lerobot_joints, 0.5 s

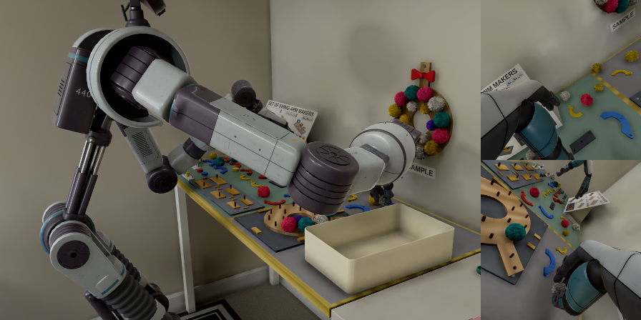R joints 71 53 -55 90 91 -58 -65, 759 -282 77, 25 -4 -97, 14 99 0, 18, tips 22 38 153, 34 75 155, 9 78 154. L joints 41 17 -14 126 11 -102 21, 641 173 151, 0 1 -100, -100 0 0, 119, tips 21 14 152, 30 -130 154, 6 -130 154. Torso joints 480. Base. Camera -213 -1272 620, 42 86 -29, 89 -45 -5
{"right_j1.pos": 71.5, "right_j2.pos": 53.3, "right_j3.pos": -55.2, "right_j4.pos": 89.8, "right_j5.pos": 91.3, "right_j6.pos": -57.6, "right_j7.pos": -65.0, "right_grip.pos": 15, "right_thumb_x.pos": 21.6, "right_thumb_y.pos": 38.2, "right_thumb_z.pos": 153.1, "right_index_x.pos": 33.7, "right_index_y.pos": 75.3, "right_index_z.pos": 154.7, "right_middle_x.pos": 9.2, "right_middle_y.pos": 77.7, "right_middle_z.pos": 154.4, "left_j1.pos": 40.5, "left_j2.pos": 17.3, "left_j3.pos": -13.6, "left_j4.pos": 125.8, "left_j5.pos": 11.1, "left_j6.pos": -102.3, "left_j7.pos": 21.0, "left_grip.pos": 100, "left_thumb_x.pos": 21.4, "left_thumb_y.pos": 13.6, "left_thumb_z.pos": 151.9, "left_index_x.pos": 29.9, "left_index_y.pos": -129.6, "left_index_z.pos": 153.6, "left_middle_x.pos": 5.8, "left_middle_y.pos": -130.1, "left_middle_z.pos": 154.5, "t1.pos": 480.2, "forward.pos": 0.0, "left.pos": 0.0, "turn_left.pos": 0.0}

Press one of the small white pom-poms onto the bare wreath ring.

{"right_j1.pos": 67.8, "right_j2.pos": 59.8, "right_j3.pos": -57.2, "right_j4.pos": 110.4, "right_j5.pos": 79.7, "right_j6.pos": -52.3, "right_j7.pos": -42.9, "right_grip.pos": 2, "right_thumb_x.pos": 22.8, "right_thumb_y.pos": 47.6, "right_thumb_z.pos": 150.7, "right_index_x.pos": 32.9, "right_index_y.pos": 70.8, "right_index_z.pos": 153.2, "right_middle_x.pos": 8.3, "right_middle_y.pos": 73.7, "right_middle_z.pos": 152.4, "left_j1.pos": 40.7, "left_j2.pos": 17.3, "left_j3.pos": -13.6, "left_j4.pos": 125.9, "left_j5.pos": 11.1, "left_j6.pos": -102.4, "left_j7.pos": 21.0, "left_grip.pos": 100, "left_thumb_x.pos": 21.4, "left_thumb_y.pos": 13.6, "left_thumb_z.pos": 151.9, "left_index_x.pos": 29.9, "left_index_y.pos": -129.6, "left_index_z.pos": 153.6, "left_middle_x.pos": 5.8, "left_middle_y.pos": -130.1, "left_middle_z.pos": 154.5, "t1.pos": 479.4, "forward.pos": -0.1, "left.pos": -0.1, "turn_left.pos": 0.0}
